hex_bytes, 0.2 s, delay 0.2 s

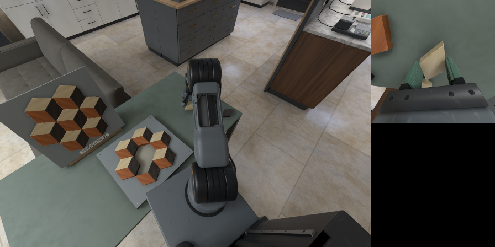R 35 712 651, 0 100 1, -95 0 30, 51. Base. Camera 1600, 0 82 57, 100 0 0

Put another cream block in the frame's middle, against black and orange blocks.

A058E379A8058117E37F9800800800
